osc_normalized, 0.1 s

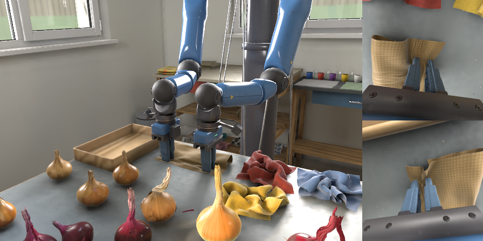R 530 -36 14, 0 1 -100, -100 -5 0, 14. L 519 116 14, 0 -1 -100, 100 5 0, 15. Base. Camera 1262 589 452, -75 -58 -31, -60 80 -3

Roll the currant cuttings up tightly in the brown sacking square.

[-0.005, 0.000, 0.000, -0.006, -0.001, 0.000, 0.76, -0.007, 0.002, 0.000, 0.000, 0.000, 0.000, 0.75, 0.000, 0.000, 0.000]
